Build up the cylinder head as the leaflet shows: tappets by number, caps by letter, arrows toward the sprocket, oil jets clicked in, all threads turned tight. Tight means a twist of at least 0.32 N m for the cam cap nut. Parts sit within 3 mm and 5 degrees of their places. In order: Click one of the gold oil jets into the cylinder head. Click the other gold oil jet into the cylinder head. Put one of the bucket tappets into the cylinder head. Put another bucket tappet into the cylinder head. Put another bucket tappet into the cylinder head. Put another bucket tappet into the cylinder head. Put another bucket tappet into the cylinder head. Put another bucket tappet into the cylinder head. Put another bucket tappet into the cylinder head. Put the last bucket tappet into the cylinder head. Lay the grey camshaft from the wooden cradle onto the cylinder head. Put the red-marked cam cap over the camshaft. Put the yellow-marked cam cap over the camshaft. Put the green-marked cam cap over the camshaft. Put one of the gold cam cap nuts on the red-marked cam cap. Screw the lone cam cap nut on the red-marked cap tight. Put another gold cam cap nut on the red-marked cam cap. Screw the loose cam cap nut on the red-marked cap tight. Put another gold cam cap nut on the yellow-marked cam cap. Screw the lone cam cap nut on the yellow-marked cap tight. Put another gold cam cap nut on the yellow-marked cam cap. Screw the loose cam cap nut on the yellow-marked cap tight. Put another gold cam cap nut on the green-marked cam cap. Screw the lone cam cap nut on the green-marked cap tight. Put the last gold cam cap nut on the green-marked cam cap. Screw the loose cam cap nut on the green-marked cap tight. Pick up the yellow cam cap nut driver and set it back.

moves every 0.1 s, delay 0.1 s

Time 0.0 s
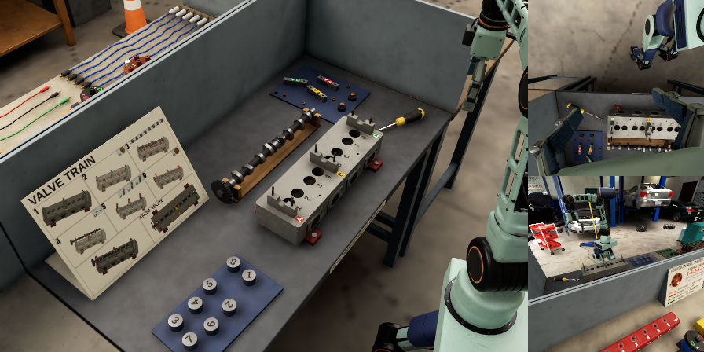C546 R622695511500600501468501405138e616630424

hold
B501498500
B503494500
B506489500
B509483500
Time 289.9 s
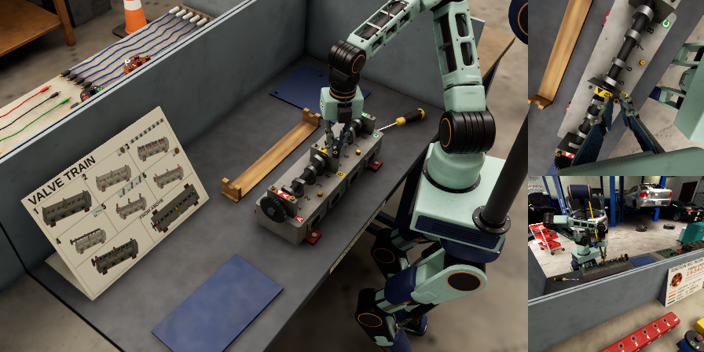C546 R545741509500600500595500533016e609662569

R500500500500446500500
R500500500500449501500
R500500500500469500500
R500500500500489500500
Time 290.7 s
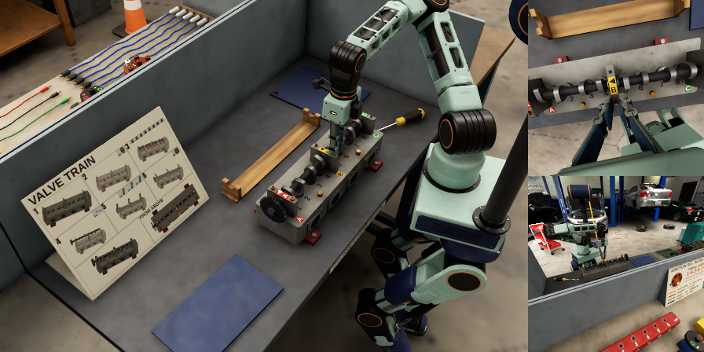C546 R545741509500600500551500586010e603673576

hold
hold
hold
R500501501500524500500e505488493
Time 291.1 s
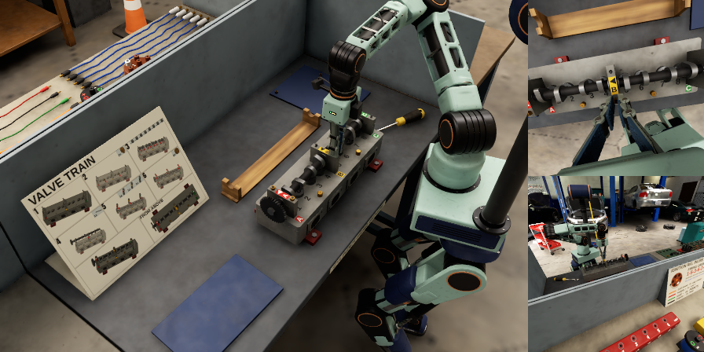C546 R545741509500600500551500586009e603673576

R500501501501547500500
R500501500501554499500
R500501500500556499500
R500501500500556500500e515469477
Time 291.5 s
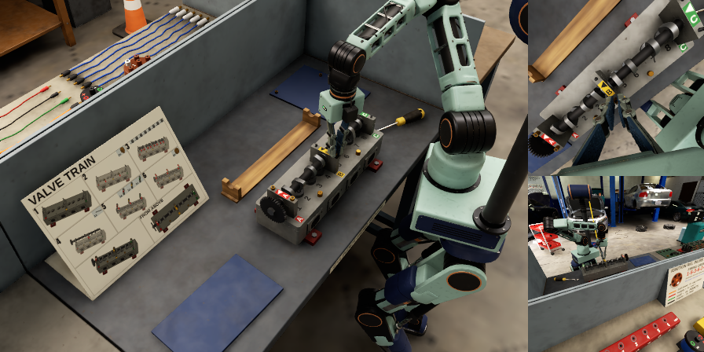C546 R545741509500600500597500526009e610660568

R500501500501555500500
R500500500501554499500
R500500500501554499500
R500500500501554500500
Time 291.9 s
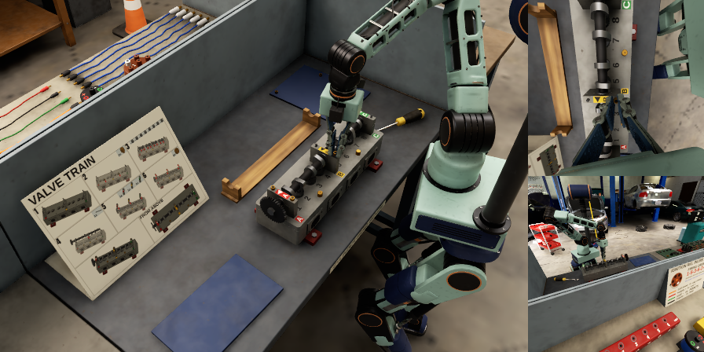C546 R545741509500600500584500446009e616647556

R500500500501555500500
R500500500501554500500
R500500500501554499500
R500500500501555499500
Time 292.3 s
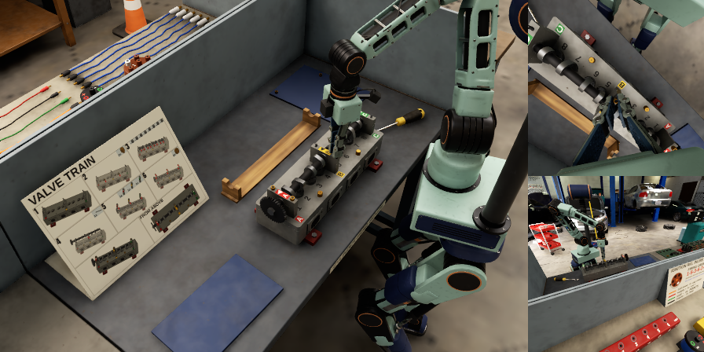C546 R545741509500600500516500401009e620635538

R500500500501555500500
R500500500501555500500
R499500500501555500500
R499500501501554500500
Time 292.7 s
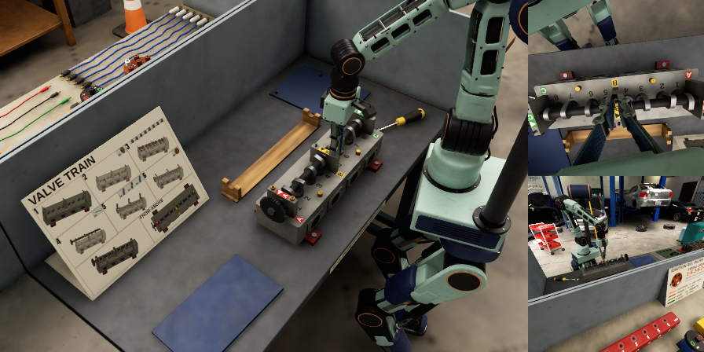C546 R545741509500600500437500423009e622629520

R500500501500554500500
R500500501500554499500
R500500501501555499500
R500500501501555499500
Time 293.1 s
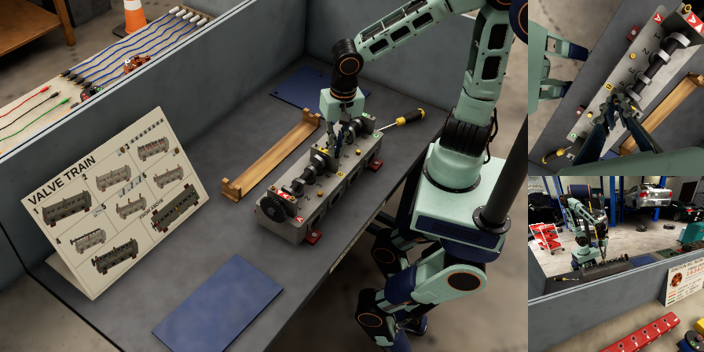C546 R545741509500600500400500505009e622628512

R500500501501555500500
R500500501501555500500
R500499501500554500500
R500499501500554500500e500500492
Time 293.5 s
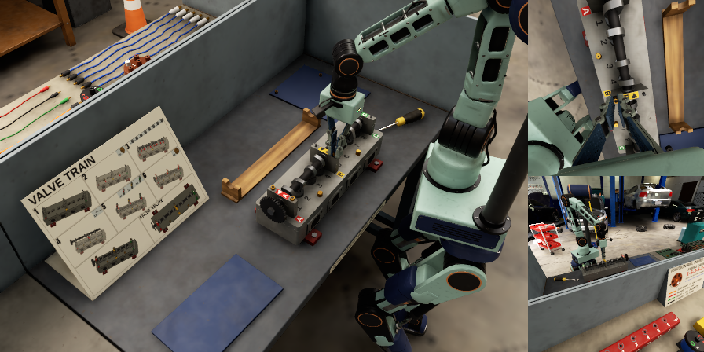C546 R545741509500600500430500571009e622627510

R500499501500548499510
R500499501501519499507
R500500500501486500500
R500500499500463501500
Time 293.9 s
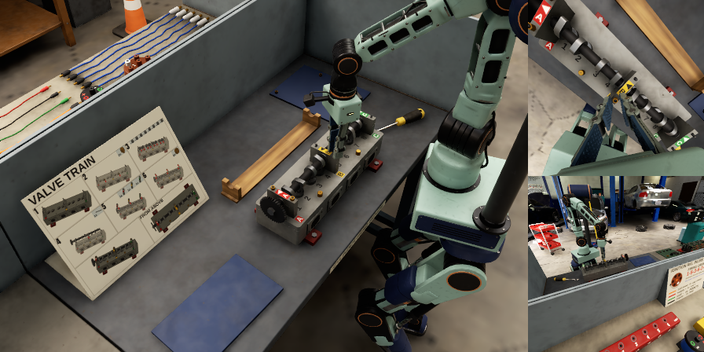C546 R545741509500600500454500589016e621627508

R500500500500451500500
R500500500500446500500e500501504
R500500500500444500500
R501500500500445500500e501501506
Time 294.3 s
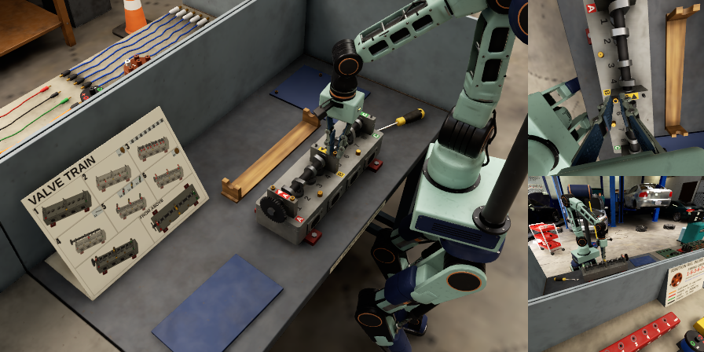C546 R545741509500600500405500530016e622628510

R500500500499445500500
R500500500499445500500
R500500500500445500500e501502514
R500500500500445501500
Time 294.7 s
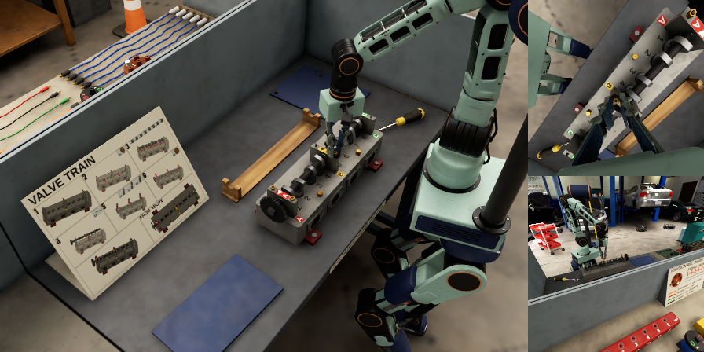C546 R545741509500600500414500449016e622628515

R500500500500445500500e500505524
R500500501500446500500
R500500500500446500500e499510534
R501501500500445500500
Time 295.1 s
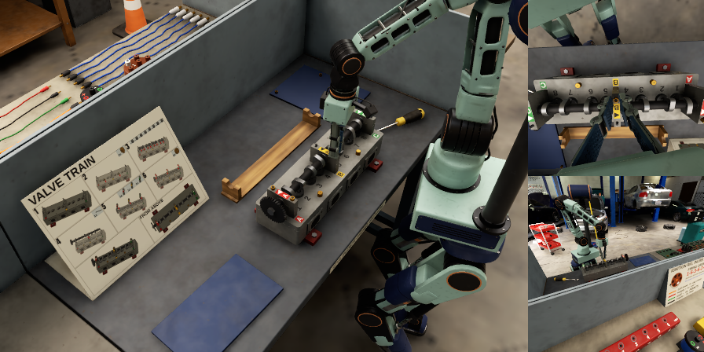C546 R545741509500600500480500402016e621632529

R500500500500445500500
R500500500500445500500
R500500500500445500500
R500500500500445500500
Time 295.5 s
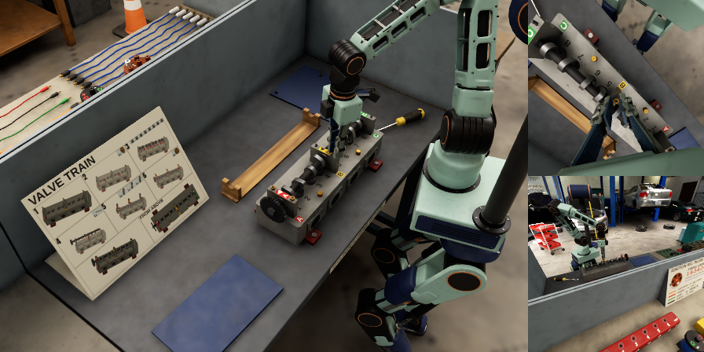C546 R545741509500600500560500420016e618641547

R500500500500446500500
R500500500499446500500
R500500500500445500500
R500500500500446500500
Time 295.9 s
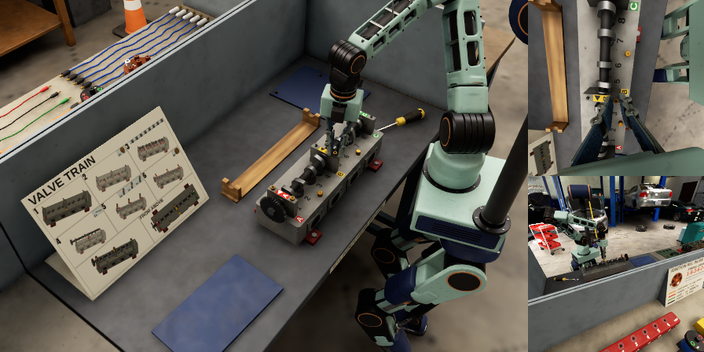C546 R545741509500600500600500491016e613654563

R500501499500446500500
R499501500500445500500
R500500500500449500500
R500500500500470500500
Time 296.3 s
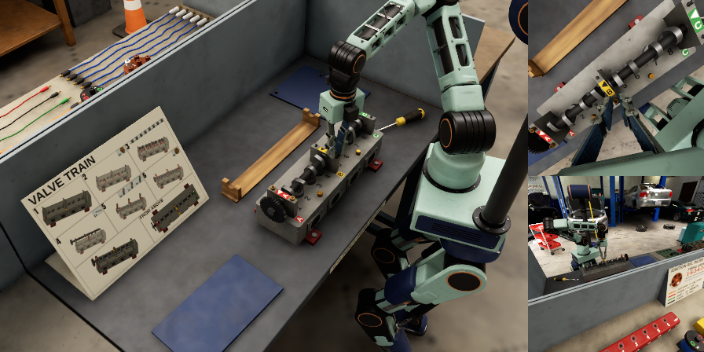C546 R545741509500600500571500570016e606667573

R500500500500490500500
hold
R500500500500500500484
hold
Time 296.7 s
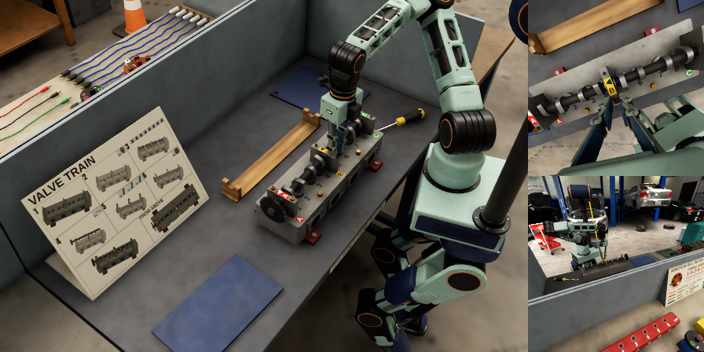C546 R545741509500600500568500573016e605669574

R500501500
hold
hold
hold
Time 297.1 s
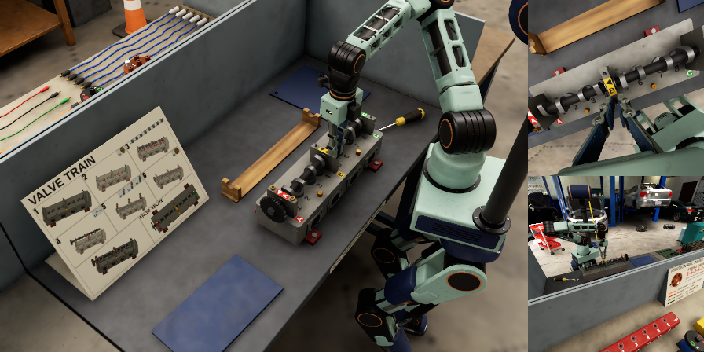C546 R545741509500600500568500573009e605669574

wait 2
R501500500500524500500
R501500500500547500500
R501500500501553500500e514470479
R500500500501555499500
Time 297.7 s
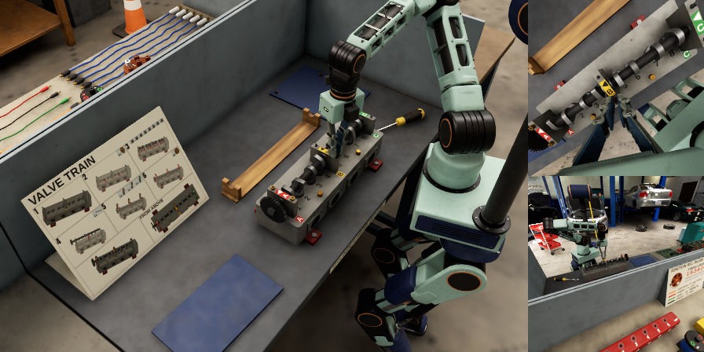C546 R545741509500600500593501536009e610660568

R500500500500555499500
R500500500500555500500
R500500500501555500500
R500500500501554499500
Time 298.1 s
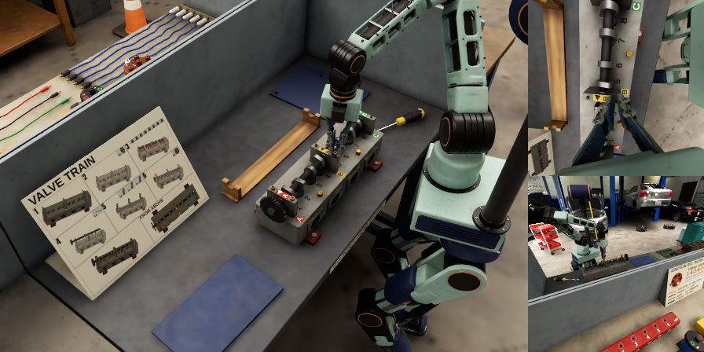C546 R545741509500600499589500454009e617646554

R500500500501555499500
R500500500501555500500
R499500500501554500500
R499500500501554499500
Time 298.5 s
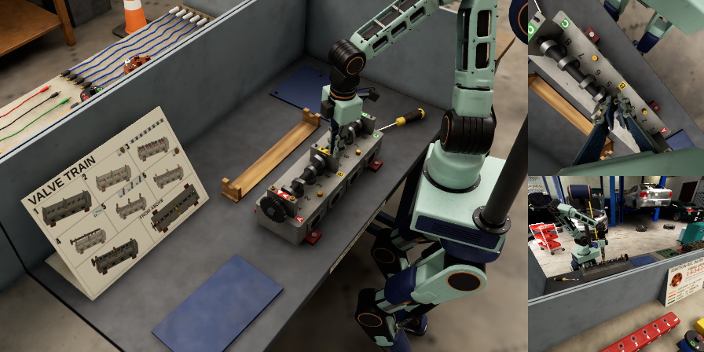C546 R545741509500600500516500401009e621635537

R499500500501555499500
R499500500501554500500
R499500501501555500500
R499500501501555500500
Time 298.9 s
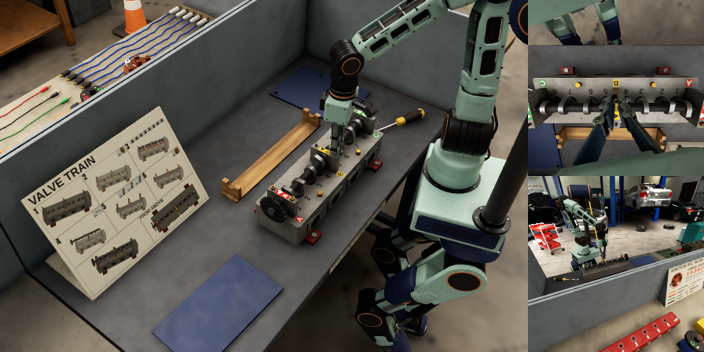C546 R545742509500600499445500416009e622629519

R499500501501554500500
R499500501501555500500
R500500501501555500500
R500500501501555500500
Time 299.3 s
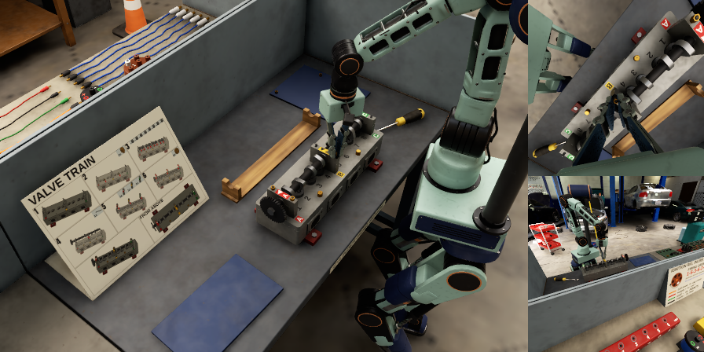C546 R545742509500600500401500484009e622628512

R500499501500555499500
R500499501500554499500e498498490
R500499501501555500500
R500499501501548500510
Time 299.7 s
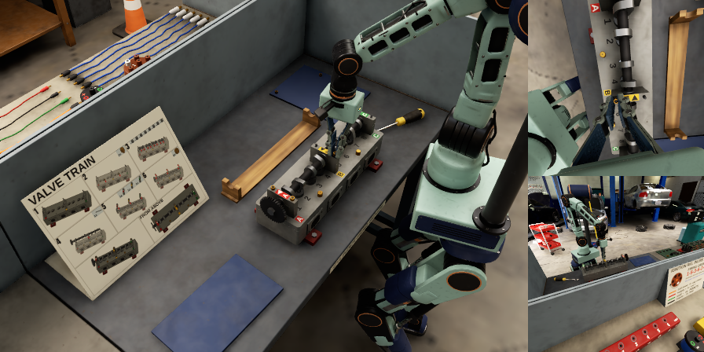C546 R545742509500600499422500563009e621627509

R500499501500520500507
R500499501500487500500
R501500500500463500500e500501501
R501500499500450500500
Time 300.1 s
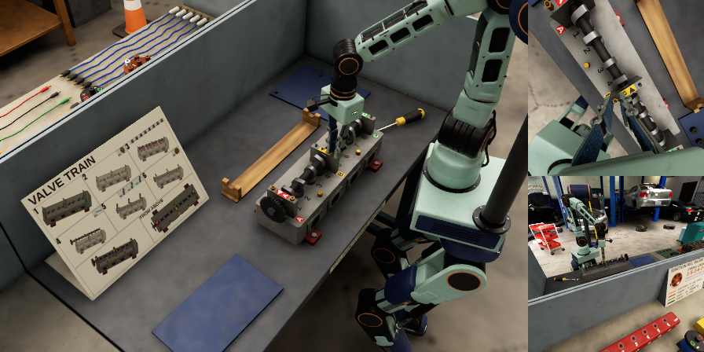C546 R545741509500600500431500573016e622627509

R500500500500446500500
R500500500500446500500e500500505
R500500500500445501500
R500500500500444501500e501501510
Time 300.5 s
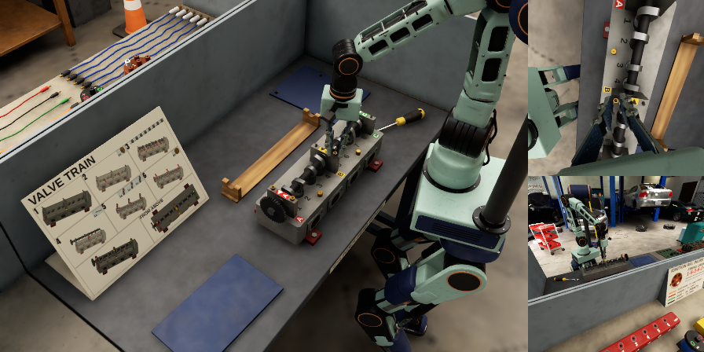C546 R545741509500600500400500500016e622628512

R500500500500444500500
R500500500500446500500
R500500500500446500500e500505522
R500500500500446500500
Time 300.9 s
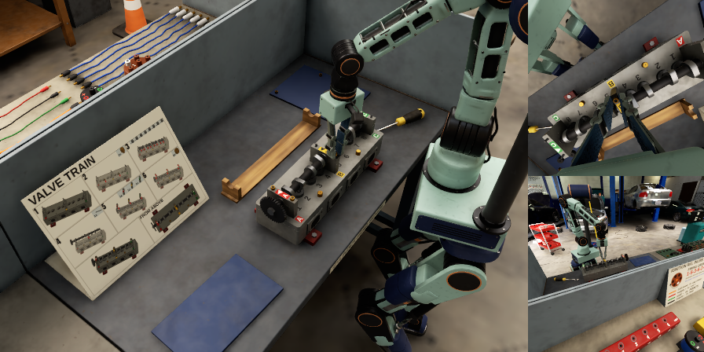C546 R545741509500600500434500425016e622629520

R500500500500445500500
R500501501500445500500
R500501501500446500500
R500500499500445500500
